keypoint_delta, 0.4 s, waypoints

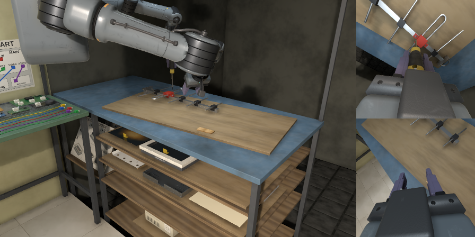R 55 357 1203, -22 71 67, 95 0 31, 50. L -36 345 1683, 0 100 0, -98 0 19, 33. Base. Camera 568, 0 38 93, 100 0 0

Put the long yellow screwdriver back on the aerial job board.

R500500500500500500500500500 L500500500510500498491500502 B508483555
